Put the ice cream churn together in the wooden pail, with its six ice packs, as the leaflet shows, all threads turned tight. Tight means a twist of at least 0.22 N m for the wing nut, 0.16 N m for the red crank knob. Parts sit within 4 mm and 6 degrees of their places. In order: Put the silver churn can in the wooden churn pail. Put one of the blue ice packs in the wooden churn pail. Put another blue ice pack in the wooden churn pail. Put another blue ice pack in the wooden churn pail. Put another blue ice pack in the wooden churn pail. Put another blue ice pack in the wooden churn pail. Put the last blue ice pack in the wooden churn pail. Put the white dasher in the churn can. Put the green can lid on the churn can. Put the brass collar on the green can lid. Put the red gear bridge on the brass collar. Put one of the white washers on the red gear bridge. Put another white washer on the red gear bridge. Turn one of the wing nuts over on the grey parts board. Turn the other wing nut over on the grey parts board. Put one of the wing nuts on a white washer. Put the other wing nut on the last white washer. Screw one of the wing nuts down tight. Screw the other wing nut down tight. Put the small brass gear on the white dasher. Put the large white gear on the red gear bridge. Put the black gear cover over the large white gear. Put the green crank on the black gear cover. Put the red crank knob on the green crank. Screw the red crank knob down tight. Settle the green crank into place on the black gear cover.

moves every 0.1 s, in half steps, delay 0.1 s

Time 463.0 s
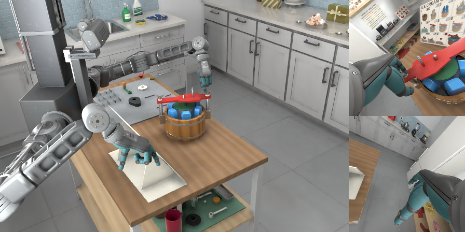C531 R458669466499600500600501509072t515488623i516605624m507544575r490540566e363665431 L523697655499600500482500598026t515480624i517422626m506457574r490460566e440674694

L538500508i499509499
L535498492i499505499
L527500480i498501500
L516502470i498498501
L506502465i498495501
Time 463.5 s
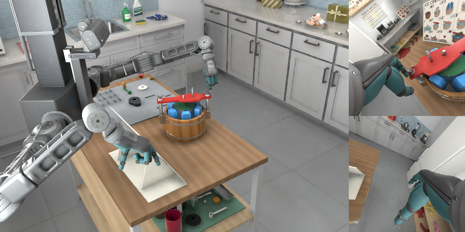C531 R458669466499600500600501509072t515488623i516605624m507544575r490540566e364665431 L531697653500600500482500598020t515480624i516433624m506457574r490460566e445673688

L492502467i498494501
L479502471i498492501
L470502484i499493501
L467502495i500494501
L469500509i500496500
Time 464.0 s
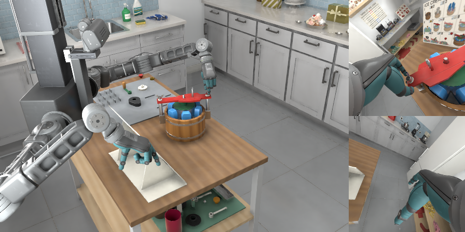C531 R459669466499600500600501509072t515488623i516605624m507544575r490540566e363665431 L526697648500600501481499598024t515480624i514424626m506457574r490460566e442675691

L474500518i501499500
L486500515i501502499
Li502505500
hold
Li501506500
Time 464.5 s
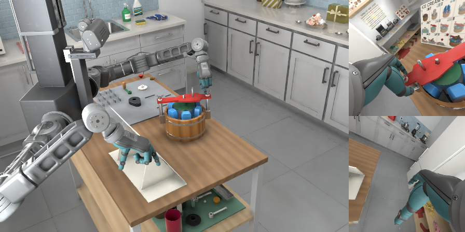C531 R459669466499600500600501509072t515488623i516605624m507544575r490540566e363665431 L522698650500600501482499598026t515480624i515422626m506457574r490460566e439676694

Li501507499
L498500509i501507499
L500500521i501507499e495492506
L505500530
L515500531i500507499
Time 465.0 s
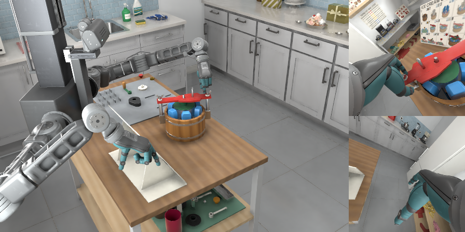C531 R458669466499600500600501509072t515488623i516605624m507544575r490540566e364665430 L522698654500600501482499598024t515480624i516425625m506457574r490460566e439675695

L526500524i500507499
L532500511
L533500499
L531500485i499500500
L522500475i499498501
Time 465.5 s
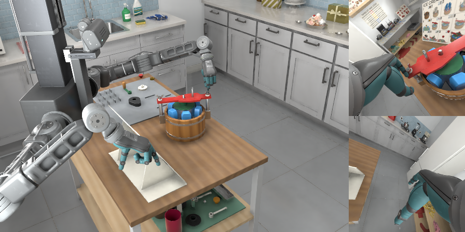C531 R458669466499600500600501509072t515488623i516605624m507544575r490540566e364665431 L530698656500600500482500598020t515480624i516433624m506457574r490460566e444673689

L509502468i498496501
L498502465i498494501
L484502467i498493501
L474502476i499492501
L468502491i500493500
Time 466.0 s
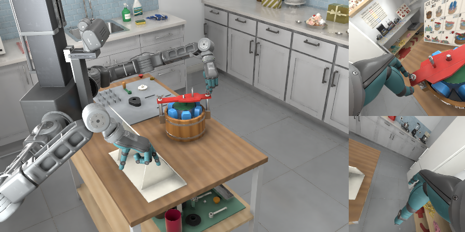C531 R459669466499600500600501509072t515488623i516605624m507544575r490540566e364665431 L529698648500600501482499598021t515480624i514430625m506457574r490460566e445674688

L468500503i500495500
L471500515
L478500525
L491500532i501503500
L503502532i502505500e497488505
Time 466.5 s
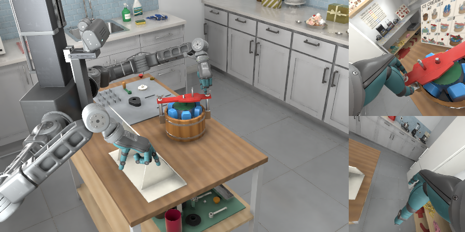C531 R458669466499600500600501509072t515488623i516605624m507544575r490540566e363665430 L522698652500600501482499598027t515480624i514420626m506457574r490460566e439676695

L515502531i502508500e507488496
L526500524i501509500
L535500513i499510499
L539498497
L533500484
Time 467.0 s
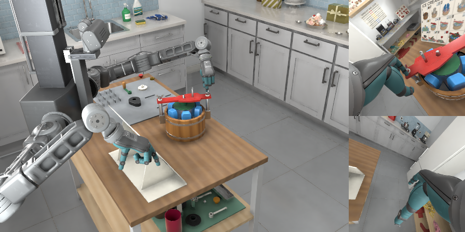C531 R458669466499600500600501509072t515488623i516605624m507544575r490540566e364666430 L528698656499600500482500598021t515480624i516431625m506457574r490460566e443674690

L521500473i498499500
L509502468i498497500
L498502465i498495500
L487502468i499493501
L475502478i499492501
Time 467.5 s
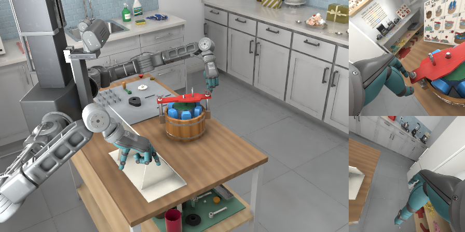C531 R459669466499600500600501509072t515488623i516605624m507544575r490540566e364666430 L530698649500600501482499598021t515480624i515431624m506457574r490460566e445674688

L468502491i499493501
L468500505
L473500516
L480500518i501501500
L491498511i502503500
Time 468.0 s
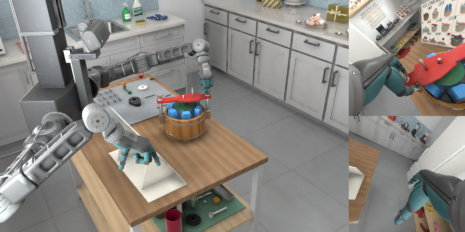C531 R458669466499600500600501509072t515488623i516605624m507544575r490540566e364666430 L523698650500600501481499598026t515480624i513421626m506457574r490460566e439675694

L497492503i502505500
L501484502i502507500
L501478502i501508499
L501474502i501508499
L501478502i501508499
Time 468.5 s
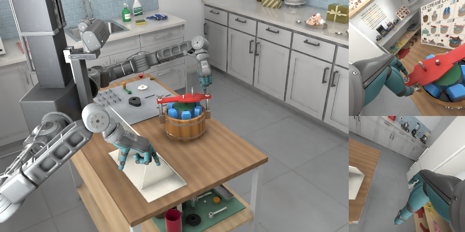C531 R458669466499600500600501509072t515488623i516605624m507544575r490540566e364666430 L522694651500600501482499598023t515480624i516427625m506457574r490460566e440674694

Li500502500
Li499499500
Li499497500
hold
hold
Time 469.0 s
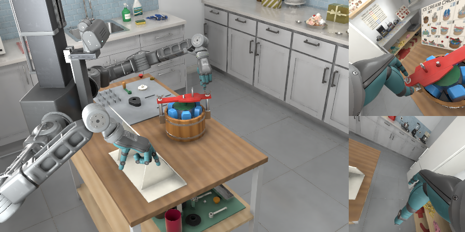C531 R458669466499600500600501509072t515488623i516605624m507544575r490540566e364666430 L522692651500600501482499598023t515480624i515427625m506457574r490460566e440674694

hold
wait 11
L505500496500490500500t500495500i500508500
L510500491500478500500i500510500
L511500488500472500500i500504500
L513500486500468500500t500496500i500504500e492496509
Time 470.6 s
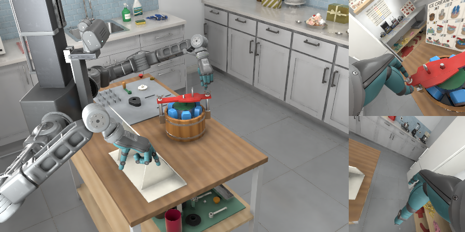C531 R458669466499600500600501509072t515488623i516605624m507544575r490540566e364666430 L524692649500600501468499595015t515475624i515434625m506457574r490460566e439674694

L513502486500466500500t500497500e491490511
L513500488500468500500t500496500e490492509
L511500488500472500500i500503499e497500503
L511500488499472498500t501488497i502512497m500500498r500500498
L507502494500456500500t500497499i501504499m500499500r499500500
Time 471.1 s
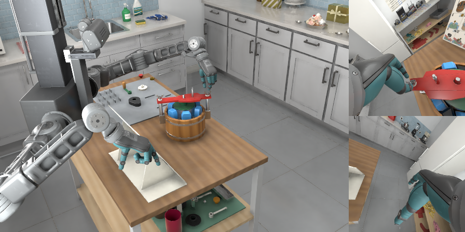C531 R459669466499600500600501509072t515488623i516605624m507544575r490540566e363665431 L528693646500600501442499582006t516469624i516439624m506457574r490460566e437673696

L500502500502434499500t500490497i501509497m500500498r500500498
L498500501502416499500t499505502i499493502m500500501r500500501
L499502498500406500500
L499502498499402498500
L500498500499402498500i499497501m500500501e516486489
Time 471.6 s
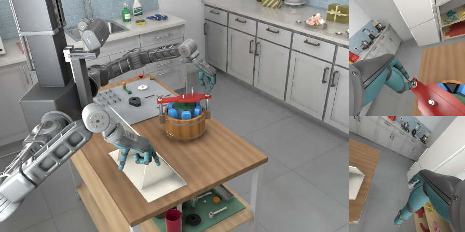C531 R458669466499600500600501509072t515488623i516605624m507544575r490540566e363665431 L528693646499600501401499517007t515469624i516437625m506456574r490460566e433671700

L500498500500402500500
L502500499500400500500
L501500498502400499500
L501500498502402499500
L500500500502410499500e551490439
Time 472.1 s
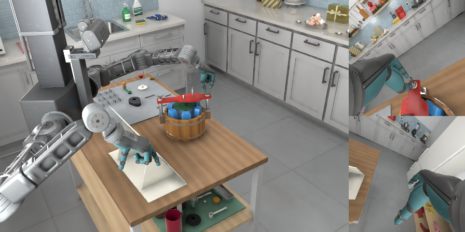C531 R458669466499600500600501509072t515488623i516605624m507544575r490540566e364665430 L528693646500600500427501431009t515470625i515436626m506456574r490460566e445669688

L500502500501426502500e537474450
L499512498501456502500e521476471
L498520499501484502500e504488493
L498522499e497494503
L498518501500504500500e494498508
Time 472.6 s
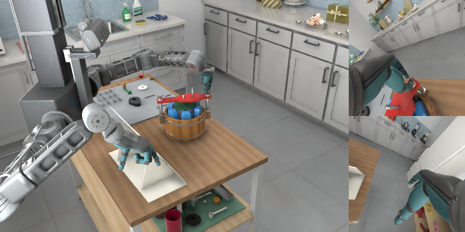C531 R458669466499600500600501509072t515488623i516605624m507544575r490540566e364666431 L527696645500600501456501410009t515470625i515436626m506456574r490460566e450665682

L500510500500522500500e487498518
L500504500501544502500
L498500501500560500500
L498498501498570501500
L500500500498572501500
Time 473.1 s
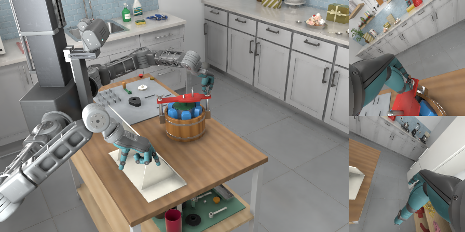C531 R458669466499600501600501509072t515488623i516605624m507544575r490540566e363665431 L527697645499600501423500437009t515470625i515436626m506456574r490460566e443666691

L500500500498572501500
L500500500498572501500
L500500500500572500500i500501499
L500500500499572498500t498500499
L500498500498572499500
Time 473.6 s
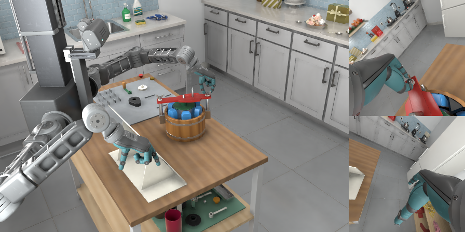C531 R458669466499600501600501509072t515488623i516605624m507544575r490540566e363665430 L527697646500600501400500500010t516470625i515435625m506456575r490460566e433669700

L500498500498572501500
L501498498498572501500
L501498498498572501500t499496499i501504499m500500499
L499498498500572500500t500490498i502510498m500500497r500500498
L499498498500574500500t500484495i503516495r500500497e522502483
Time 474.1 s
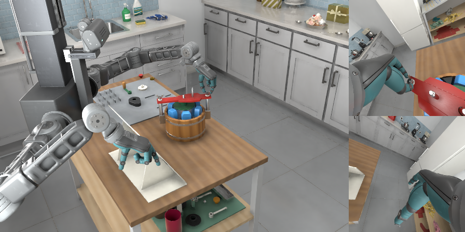C531 R458669466499600500600501509072t515488623i516605624m507544575r490540566e363665431 L527698646499600501422499562009t518470624i515435625m506456574r490460566e432671700

L499498496500574500500t499484495i503517495m500500497
L499498496500574500500t497488496i502514495m500500497r500500497
L497498497498572501500t496493498i502511497m500500497r500500497
L497498497498566501500t494496499i501508498m500500497
L495498497501558502500t494497499i501507498m500500497r500500497
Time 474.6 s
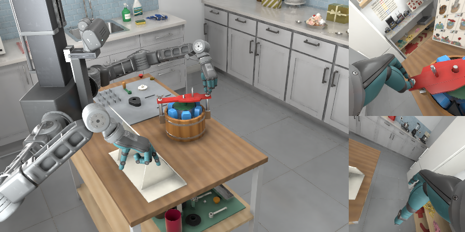C531 R459669466499600500600501509072t515488623i516605624m507544575r490540566e363665430 L528698646500600500475500597004t523465623i515437625m507456569r490460561e442672691

L495498497501536502500t492498500i501506499m500500497
Lt492500500i501505499m500500497r500499498
Lt492500500i501503499m500500499r500498500
L493498498502504501500t491501500m500500502r500499502
Lt491502500i500503499m500500503r500500503
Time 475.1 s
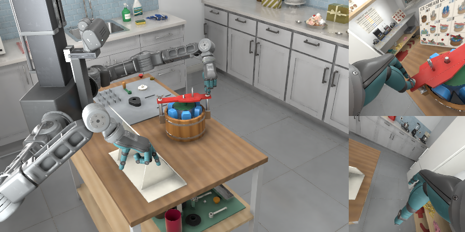C531 R459669466499600500600501509072t515488623i516605624m507544575r490540566e363665431 L528697646500600500490500599005t524466623i515436626m507456566r490458559e445672688

L493500498501496502500t491502501i500502500m500500504r500501503
L494500500501478502500r500501503e480494523
L494500500501462502500m499500503
L494500500501450502500r500500502
L496500499501446502500
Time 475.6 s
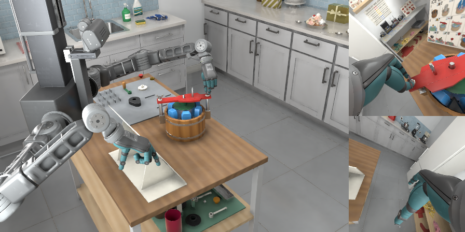C531 R458669466499600501600501509072t515488623i516605624m507544575r490540566e363665431 L528697645500600500464500593006t519468624i515436626m506456571r490460563e440671694

L498500501502450499500t496502500m500500501
L501498502502462499500i500501499m500500501r500500501
L501488502500480500500t499499500i500502499
L500480500t500501500i500499500m500500502r500500502
L500476500m500500502
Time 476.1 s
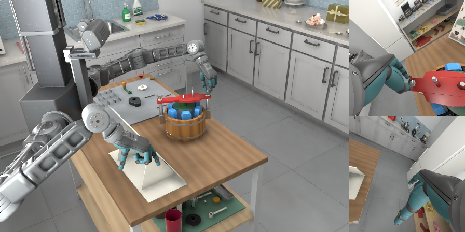C531 R458669466499600500600501509072t515488623i516605624m507544575r490540566e363665431 L528695645500600501440499580006t515469624i515438625m506456572r490459565e435671698

L500480500
L500488500m500500501
hold
hold
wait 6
L500488500
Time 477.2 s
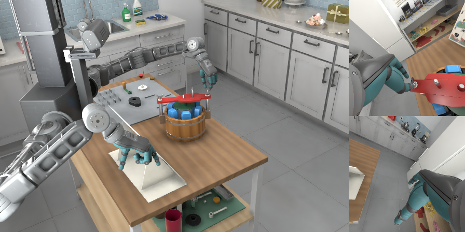C531 R458669466499600500600501509072t515488623i516605624m507544575r490540566e364665430 L528692645500600501440499580008t515470624i515436626m506457574r490459566e436670697

L500478500
L500484500
hold
hold
hold
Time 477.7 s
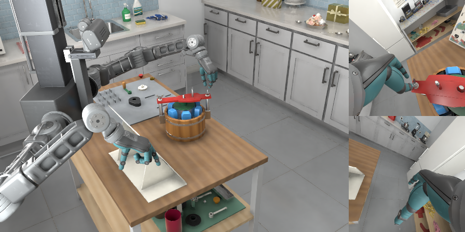C531 R458669466499600500600501509072t515488623i516605624m507544575r490540566e364665430 L527689645500600501440499580008t515470624i515436626m506457574r490459566e437669697

R500494500 L500494500e498490501
R500484500e500484500 L500484500e498478501
R500472500e500470500 L500470500e500468500
R500460500e500462500 L500460500e500462500
R500450500e506458500 L500450500e501456498
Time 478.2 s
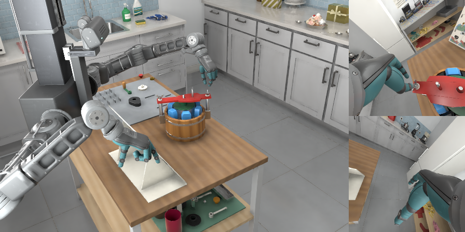C531 R458664466499600500600501509072t515488623i516605624m507544575r490540566e364660430 L527684645500600501440499580008t515470624i515436626m506457574r490459566e436662697

R500452500e508460500 L500450500e501458498
R500460500e504464499 L500460500e502462499
R500462500e500462500 L500464500e500464500
R500462500e500460500 L500462500e500460500
R500462500e500460500 L500460500e500460500
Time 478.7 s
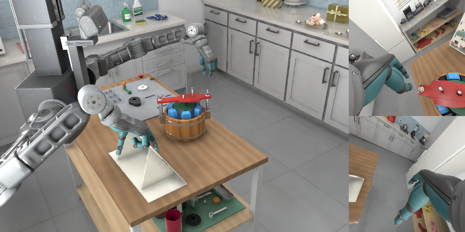C531 R458652466499600500600501509072t515488623i516605624m507544575r490540566e365649430 L527672645500600501440499580008t515470624i515436626m506457574r490459566e437651697

R500460500e500460500 L500460500e500460500
R500460500e500458500 L500460500e500460500
R500460500e500458500 L500458500e500458500
R500458500e498458501 L500460500e500458500
R500460500e498458501 L500460500e500458500
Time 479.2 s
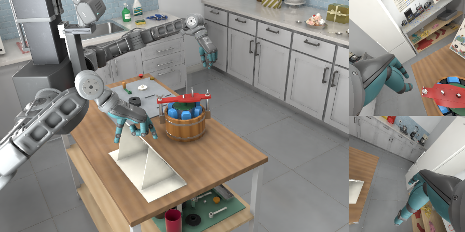C531 R458641466499600500600501509072t515488623i516605624m507544575r490540566e365638430 L527661645500600501440499580008t515470624i515436626m506457574r490459566e437640697

R500462500e498460501 L500462500e500460500
R500464500e498462501 L500464500e500462500
R500474500e494464500 L500474500e499466502
R500488500e494478500 L500486500e499480502
R500496500
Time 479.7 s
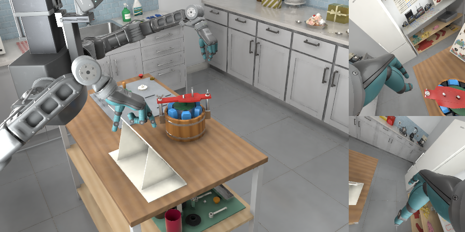C531 R458632466499600500600501509072t515488623i516605624m507544575r490540566e363628431 L527652645500600501440499580008t515470624i515436626m506457574r490459566e436631697

hold
L500498500
hold
hold
B499501500
B496506500
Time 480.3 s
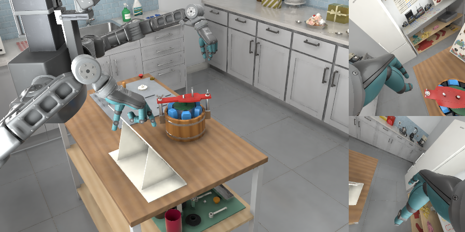C531 R458632466499600500600501509072t515488623i516605624m507544575r490540566e363628431 L527652646500600501440499580008t515470624i515436626m506457574r490459566e436631697

B490515500
B482525500
B475534500
B470542500
B466547500
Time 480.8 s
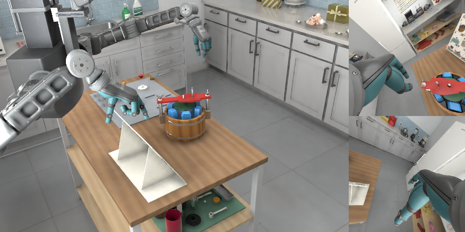C531 R449632481499600500600501509072t515488623i516605624m507544575r490540566e354628446 L518652661500600501440499580008t515470624i515436626m506457574r490459566e427631713

B463550500
B463552500
B463552500
B465549500
B468544500
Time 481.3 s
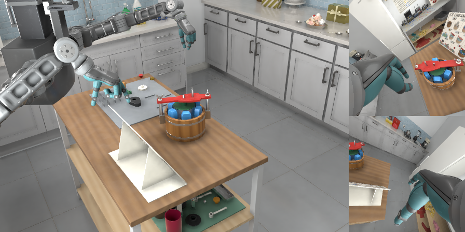C531 R431632511499600500600501509072t515488623i516605624m507544575r490540566e337628476 L500652691499600501440499580008t515470624i515436626m506457574r490459566e409631742

B473537500
B479530500
B485521500
B492511500
hold
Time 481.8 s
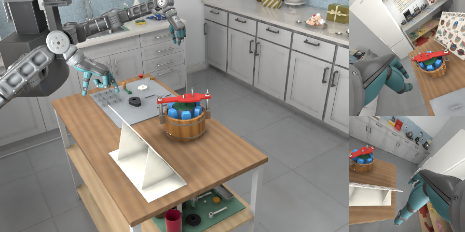C531 R422632527499600501600501509072t515488623i516605624m507544575r490540566e327628491 L491652707499600501440499580008t515470624i515436626m506457574r490459566e400631758

hold
hold
hold
hold
hold
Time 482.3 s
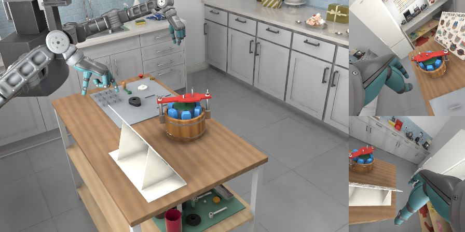C531 R423632526499600500600501509072t515488623i516605624m507544575r490540566e328628491 L491652706500600501440499580008t515470624i515436626m506457574r490459566e400631757

hold
hold
L490502480500496500500t500507500i500493500
L479504456500490500500t500510500i500490500
L467512430500484500500
L458518412500478500500
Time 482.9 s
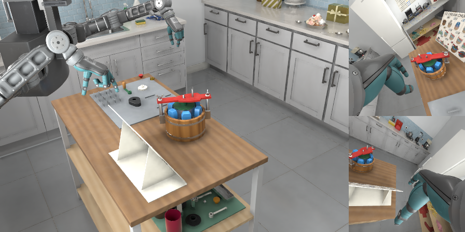C531 R422632526499600500600501509072t515488623i516605624m507544575r490540566e328628491 L487653697500600501434499575021t515478624i515428626m506456574r490459566e399631758

L454526405500474500500
L452534408500470500500
L454540407500466500500e514500490
L455542409500464500500e522498483
L457546410498464501500
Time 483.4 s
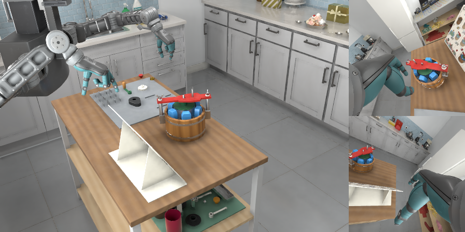C531 R422632526499600500600501509072t515488623i516605624m507544575r490540566e328628491 L475662672500600502415499553023t515480624i515426626m506456574r490459566e402632756

L458552414498466501500
L459560416499468498500
L461568422500468500500
L466576433500470500500
L474580445500476500500e533532449
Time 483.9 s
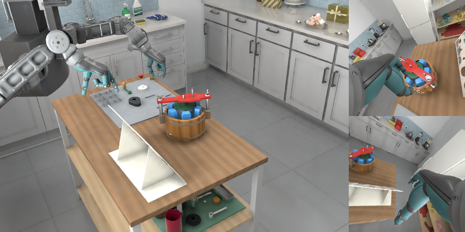C531 R422632526499600500600501509072t515488623i516605624m507544575r490540566e328628491 L465680650500600501403500525023t515480624i515426626m506456574r490459566e413638743

L484568465500484500500e521522465
L494552485500490500500
L499528496500494500500
hold
L500500500
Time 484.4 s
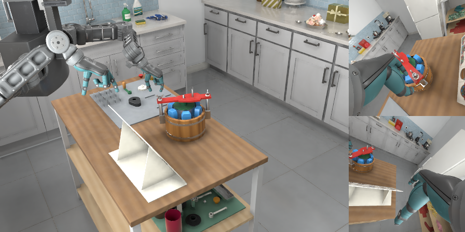C531 R422632526499600500600501509072t515488623i516605624m507544575r490540566e328628491 L462691645500600501401500516023t515480624i515426626m506456574r490459566e416642738

hold
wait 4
L500510500
L500520500499500498500
L500524500
L502522499
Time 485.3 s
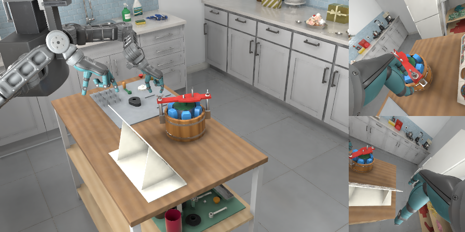C531 R422632526499600500600501509072t515488623i516605624m507544575r490540566e328628491 L462694645501600501401501516023t515480624i515426626m506456574r490459566e416644738

L512514490
L520504482
L515500473
L504500470
L491500469
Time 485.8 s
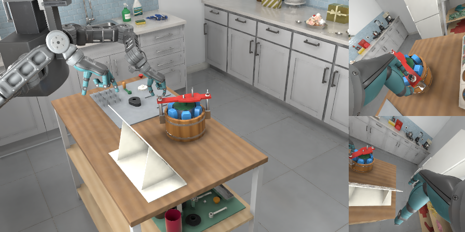C531 R422632527499600500600501509072t515488623i516605624m507544575r490540566e328628491 L465697641501600501401501516023t515480624i515427625m506456574r490459566e419646733

L480500473
L470500482i500501500
L465500494e499498504
L467502508i500504499e494496514
L473502520i501505499e489494526
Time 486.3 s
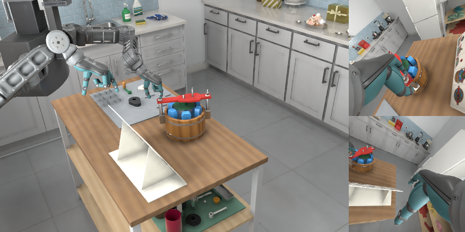C531 R422632526499600500600501509072t515488623i516605624m507544575r490540566e328628491 L460697636501600501401501516025t515480624i515423626m506456574r490459566e420646731

L483502528i501507499e486498529
L496502535501500502500e484498530
L510500533i500506499
L521500529i499503500
L531500520
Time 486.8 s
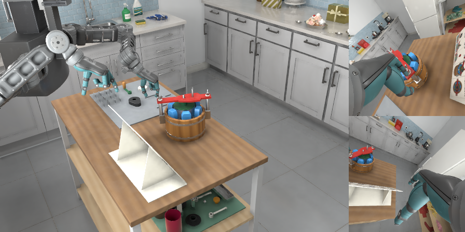C531 R422632526499600500600501509072t515488623i516605624m507544575r490540566e327628491 L457697643501600500401501517021t515480624i516431624m506456574r490459566e416645738

L534500509i498497501
L533502492i498494501
L528502481i498493501
L517500472i498492501
L505500467i499493500
